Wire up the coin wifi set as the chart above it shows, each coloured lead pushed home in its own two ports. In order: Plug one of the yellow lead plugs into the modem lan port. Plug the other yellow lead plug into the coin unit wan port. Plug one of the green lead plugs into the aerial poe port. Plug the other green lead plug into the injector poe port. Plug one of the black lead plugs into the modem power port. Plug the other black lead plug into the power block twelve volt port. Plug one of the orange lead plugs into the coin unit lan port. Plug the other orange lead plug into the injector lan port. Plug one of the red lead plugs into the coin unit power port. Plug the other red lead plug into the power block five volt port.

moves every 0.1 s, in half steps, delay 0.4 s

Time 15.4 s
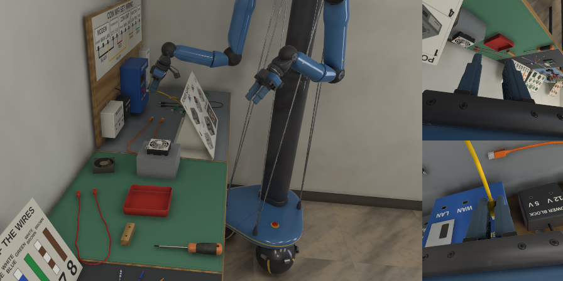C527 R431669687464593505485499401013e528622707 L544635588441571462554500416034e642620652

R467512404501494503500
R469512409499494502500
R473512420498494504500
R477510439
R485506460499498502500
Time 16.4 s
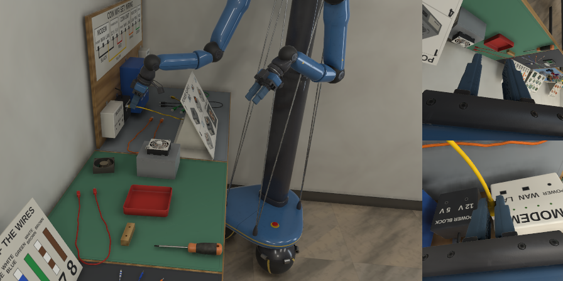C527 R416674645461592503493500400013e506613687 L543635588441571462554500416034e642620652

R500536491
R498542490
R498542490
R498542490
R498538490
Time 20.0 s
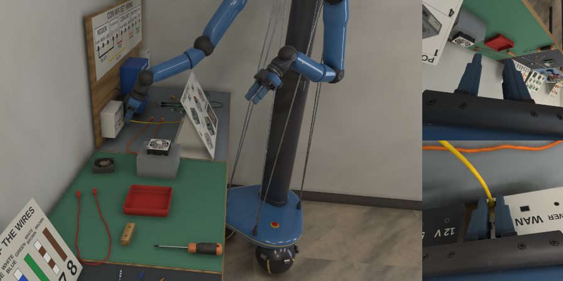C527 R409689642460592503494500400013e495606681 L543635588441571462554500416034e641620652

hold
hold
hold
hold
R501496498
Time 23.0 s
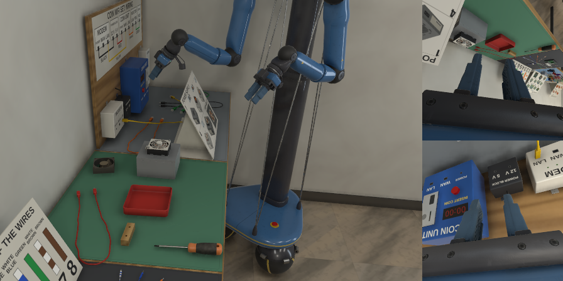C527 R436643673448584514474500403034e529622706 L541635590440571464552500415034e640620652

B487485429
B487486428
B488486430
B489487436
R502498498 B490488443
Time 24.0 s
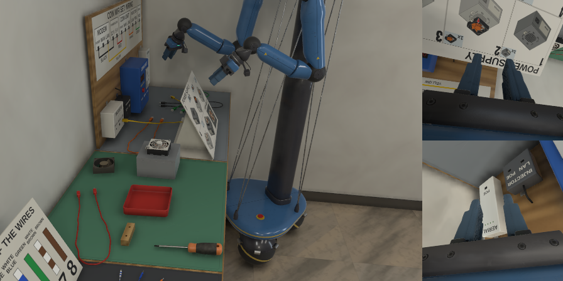C527 R446643764459584535434500425034e544622750 L503635643430571494509500400034e619620653

hold
hold
hold
hold
hold
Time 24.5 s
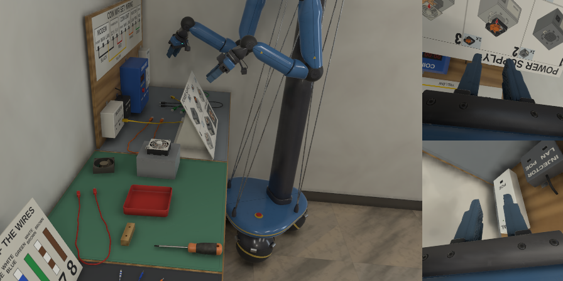C527 R449643769461584537431500427034e546622753 L501635647430571496505500400034e618620653

hold
hold
R504520496502502502500
R508544495504504504500
R512566495505508506500
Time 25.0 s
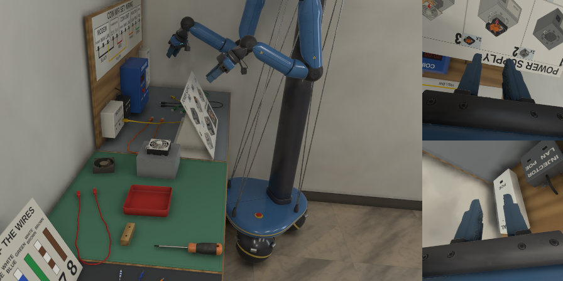C527 R449643770461584537431500427034e546622753 L501635647430571496505500400034e618620653

R513580491505510506500
R517590490507508505500
R517592488509508507500
R517592488509510507500
R515592489507510507500
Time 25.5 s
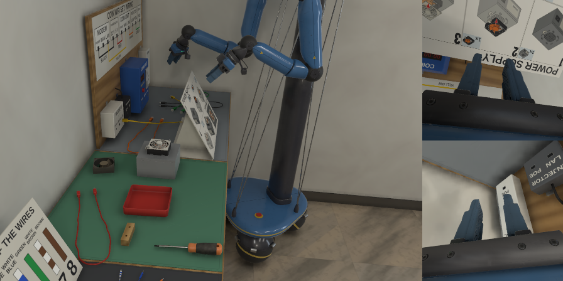C527 R451657768460581542427500431034e552623753 L501635647430571496505500400034e618620653

R513590491505508506500
R511582493504506504500
R506564497
R502546498
R502524500500500500500
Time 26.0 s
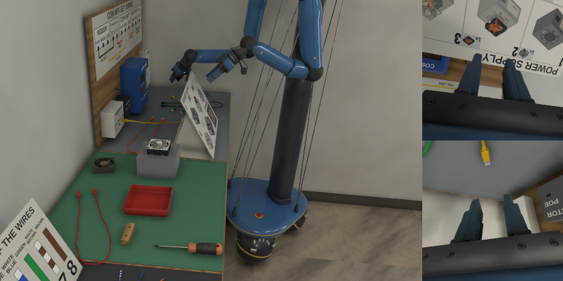C527 R455683765460575552421500438034e555623753 L501635647430571496505500400034e618620653

R502506500
hold
hold
R493514509500500500492
R486530517
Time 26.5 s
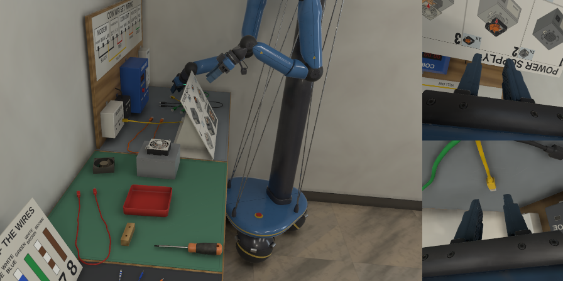C527 R456694765460574553421501439034e552623752 L501635647430571496505500400034e618620653

R484538520
R486540519
R489534513
R497526506498500500500
R500514502
hold
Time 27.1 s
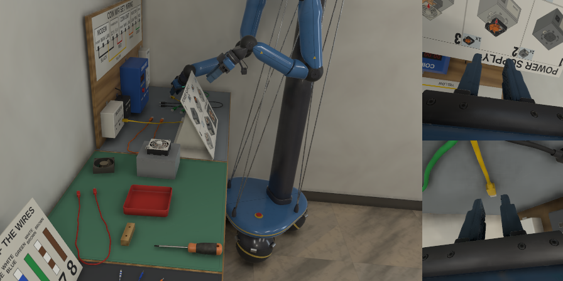C527 R453700768460574554420501439026e546622752 L501635647430571496505500400034e618620653

hold
hold
R500500502500500500474
hold
hold
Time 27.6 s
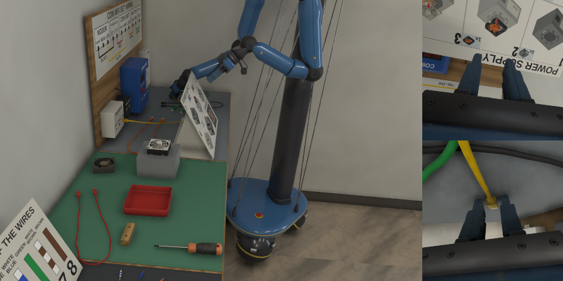C527 R452705770459575553421500439026e544622751 L501635647430571496505500400034e618620653

hold
hold
hold
R498496500
R498478498
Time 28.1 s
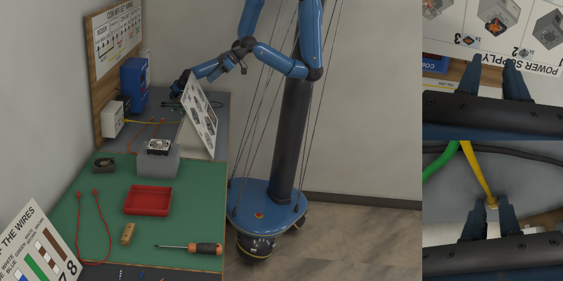C527 R452705770460575553421500439013e544622752 L501635647430571496505500400034e618620653

R500454496500498500500
R497430486500492500500
R491416473502486502500
R488412461502478502500
R485416451502474500500
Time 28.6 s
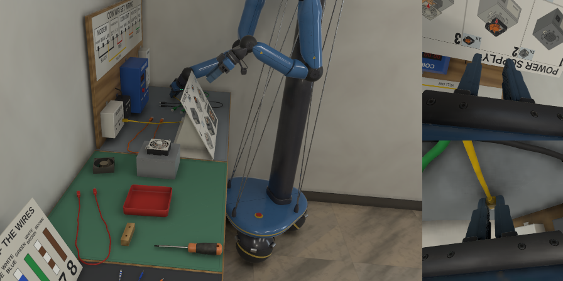C527 R452700770459575553421500439013e547622752 L501635647430571496505500400034e618620653

R482426441502470500500
R480442436502466502500
R480462436500466502500
R482480435500466502500
R484496433500464502500
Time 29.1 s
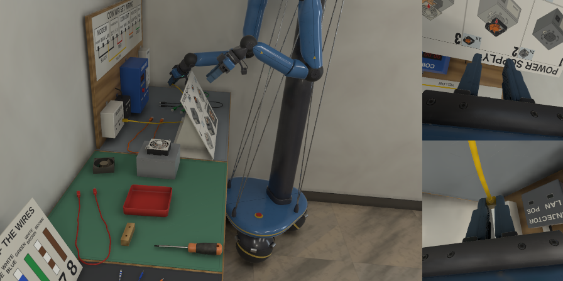C527 R448677758448574544436500423013e555623753 L501635647430571496505500400034e618620653

R484508433500464502500
R482518433500466502500
R482528433500466502500
R478536436498466502500
R475542444498470502500
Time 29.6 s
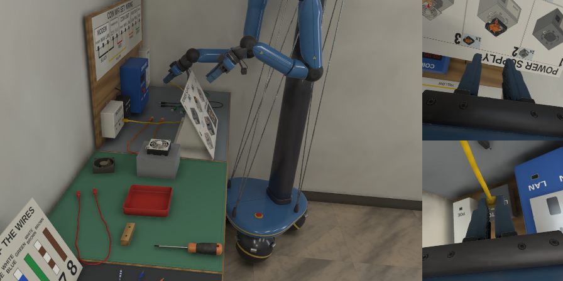C527 R443673740436572525465501406013e555623753 L501635647430571496505500400034e618620653

R470538463500480502500
R470528481500488500500
R481514494
hold
hold
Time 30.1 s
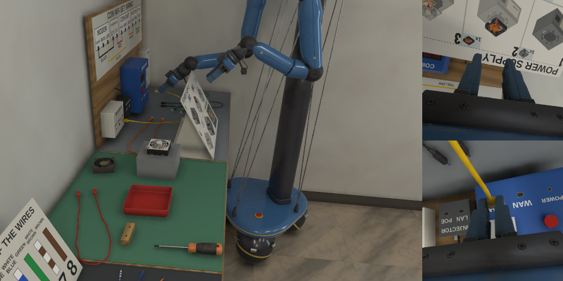C527 R436683724430571506492500400013e549622750 L501635647430571496505500400034e618620653

hold
hold
hold
R490506481
R482512463
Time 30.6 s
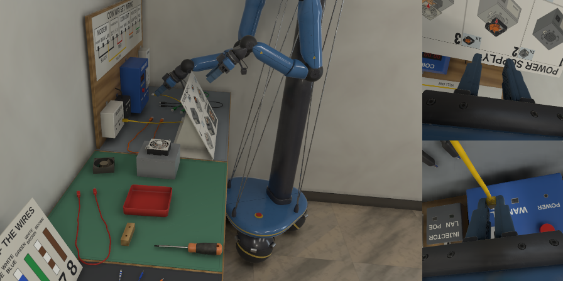C527 R434684723430571504494500400013e547622749 L501635647430571496505500400034e618620653

R478514458
R476514462
R476508476
R477502488
R480500498
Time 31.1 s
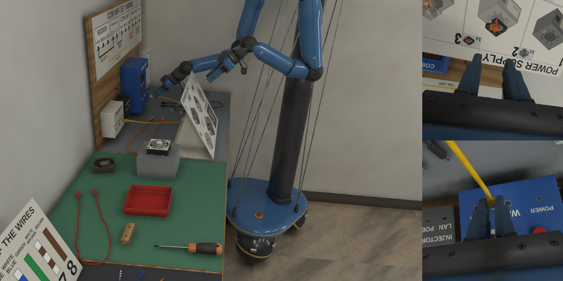C527 R430687717430571505494500400013e541621746 L501635647430571496505500400034e618620653

R484500502
R490500501
hold
hold
hold
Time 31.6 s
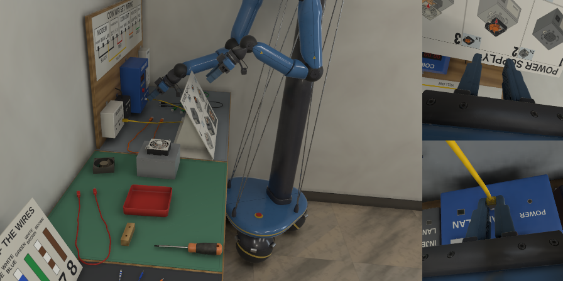C527 R425688714430571505494500400013e534619743 L501635647430571496505500400034e618620653

R488500501500500502500
R480500502
R476500500498500502500
R474500500498500504500
R476500500501500506500
R482500502501500506500
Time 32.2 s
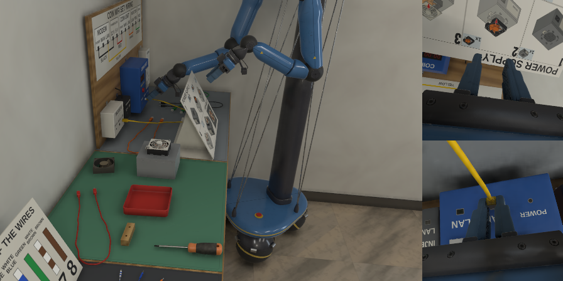C527 R424688714430571505494500400013e532618742 L502635647430571496505500400034e618620653

R482500502500500502500
R482498502500500496500
R488500501
R494500501500500504500
R502500500500500504500
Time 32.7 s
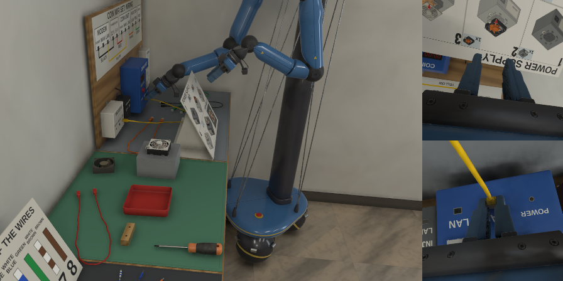C527 R422688714429570505494500400013e531618742 L502635647430571496505500400034e618620653

R506500499
R508500499
hold
R506500499500500498500
hold
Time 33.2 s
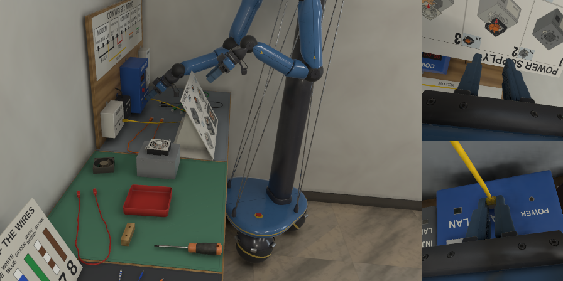C527 R422688714430571505493500400013e532618742 L501635647430571496505500400034e618620653

hold
R508500499500500498521
hold
hold
hold
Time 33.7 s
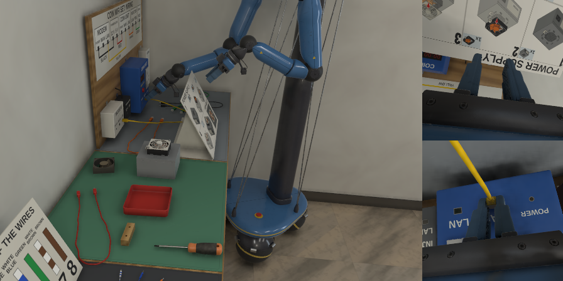C527 R422688714430571505493500400013e532618742 L501635647430571496505500400034e618620653

hold
hold
R502496502
R512482501500498500500
R524468502500496500500
R531466505500490500500
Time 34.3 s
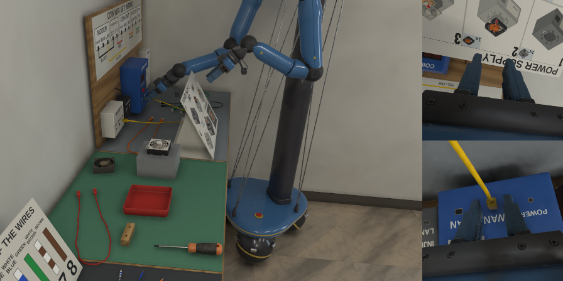C527 R424688714430571505493500400034e533618742 L502635647430571496505500400034e618620653

R531476509498484498500
R530490515498476498500
R528498519500470498500
R528504521500466498500
R528506521500464496500
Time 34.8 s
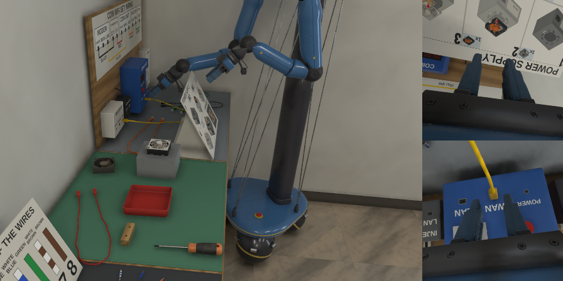C527 R430681715430572499501500400034e542621747 L501635647430571496505500400034e618620653

R530506519502464498500
R532504517502464500500
R536506517500464500500
R534506517500464500500
R536508519502466498500
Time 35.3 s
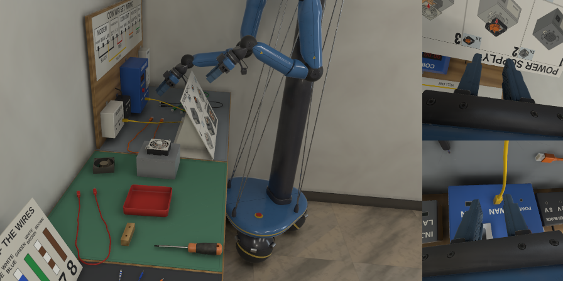C527 R438682720436574477532499405034e551623752 L501635647430571496505500400034e618620653

R536506519502466500500
R536506517502464500500
R536508517500464500500
R536508517500464500500
R536510519502464500500
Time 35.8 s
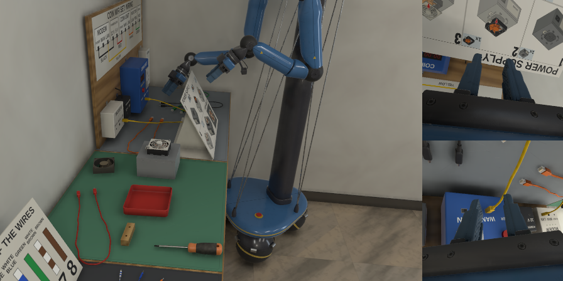C527 R448684725447574458562499421034e557623754 L501635647430571496505500400034e618620653

R534518517502468500500
R532526515500472500500
R523534510500480500500
R511536505500488500500
R504524502
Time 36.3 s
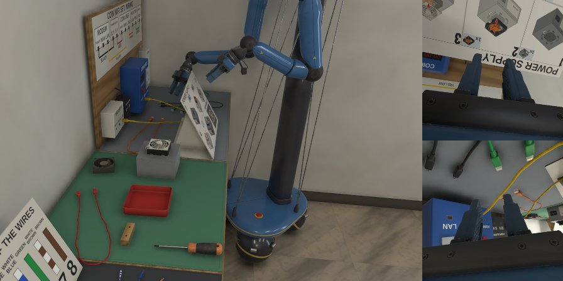C527 R458687730464574444584500446034e556623755 L501635647430571496505500400034e618620653

hold
hold
hold
R495514490502502500492
R490530479
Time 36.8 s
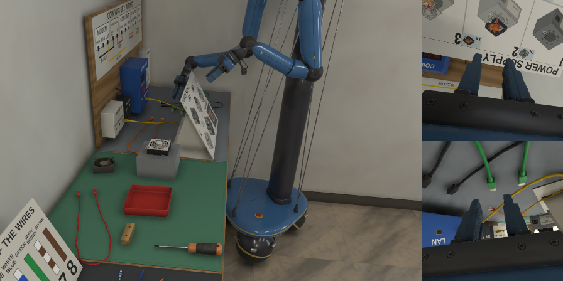C527 R461694731470574440589500455034e553623755 L501635647430571496505500400034e618620653

R488538475
R486540477500502500500
R490536483
R495526490
R500514498
R500504500
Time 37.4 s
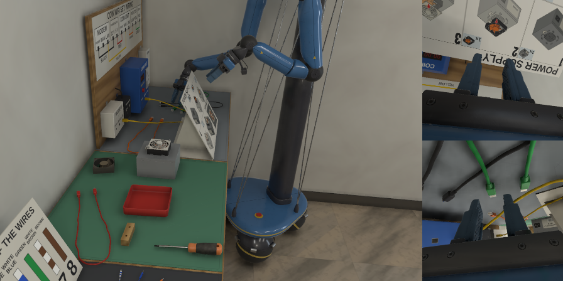C527 R459700727470575441589500454031e548622755 L501635647430571496505500400034e618620653

hold
hold
R500502498500500500474
hold
hold
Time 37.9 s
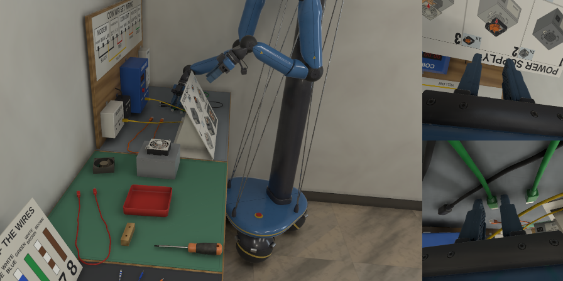C527 R458705725469575441589500454026e545622755 L501635647430571496505500400034e618620653

hold
R498502500
hold
R498498500
R496476502
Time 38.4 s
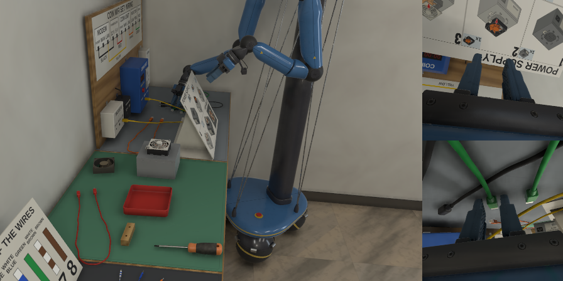C527 R458705725469575441589500454014e545622755 L501635647430571496505500400034e618620653

R496452504500504500500
R492450519500512500500
R483458534498522500500
R472468547498530500500
R467478555500534500500
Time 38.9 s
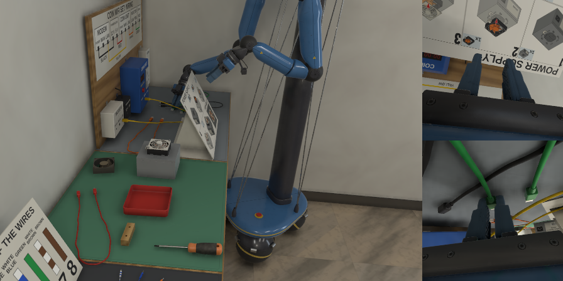C527 R457702725469575441588500453013e548622755 L501635647430571496505500400034e618620653

R465484560500536500500
R465484560500538500500
R466484562500538502500
R468484561500538502500
R470484561500538502500
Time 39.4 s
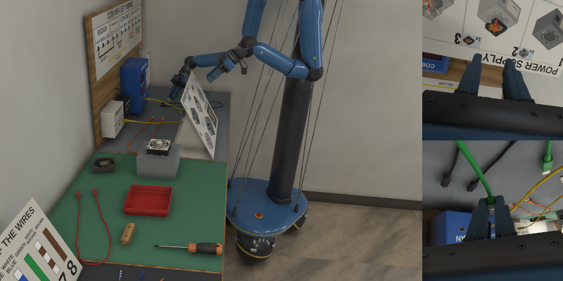C527 R451692737455574450574500433013e552623755 L501635647430571496505500400034e618620653

R470484561500538500500
R468484561500538500500
R468484561500538502500
R468482561500538502500
R468482561500538500500
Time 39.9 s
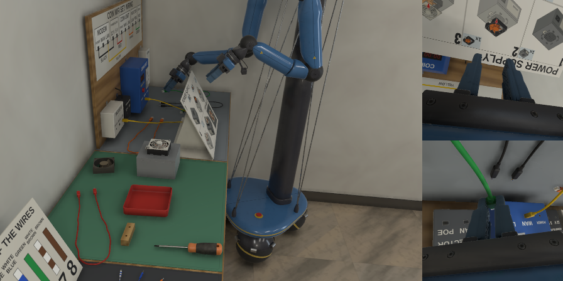C527 R442688754440574469545500411013e552623756 L501635647430571496505500400034e618620653

R466486562500536500500
R463494558502534500500
R460502542502526500500
R462508526500516500500
R477508512
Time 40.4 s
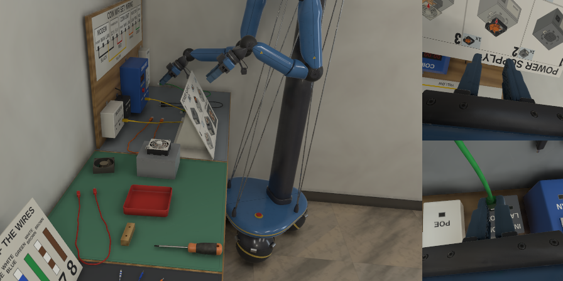C527 R433683771432573492510499401013e548622757 L501635647430571496505500400034e618620653

hold
hold
hold
hold
R496504520
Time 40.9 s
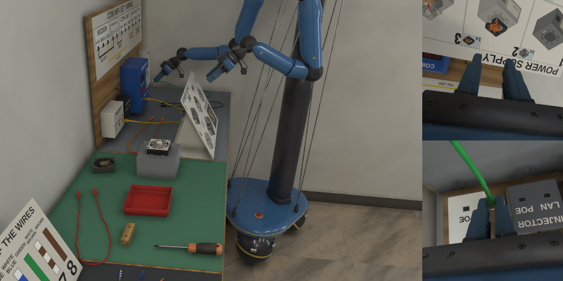C527 R424685780432573504494500400013e540621759 L501635647430571496505500400034e618620653

R492510539
R490510547
R491510549
R488510547502502502500
R486508540
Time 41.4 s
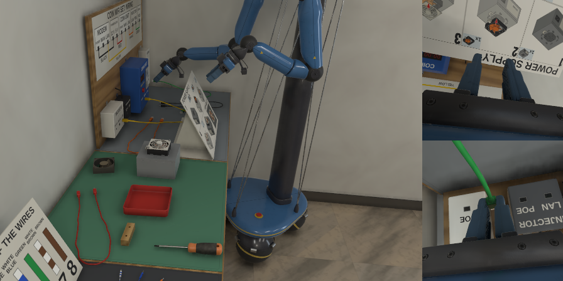C527 R424685783432573504494500400013e538620760 L501635647430571496505500400034e618620653

R484504524500500500500
R481500512
R480500506
R484500502
hold
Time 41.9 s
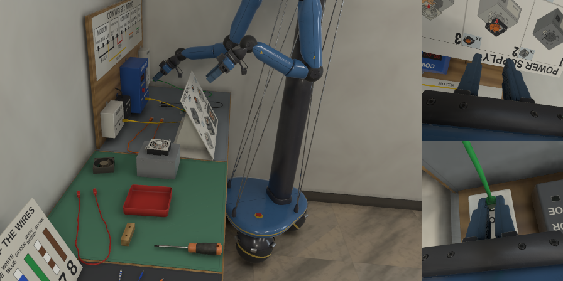C527 R421688795431572505493500400013e531618765 L501635647430571496505500400034e618620653

hold
hold
hold
R498496500
R504496500
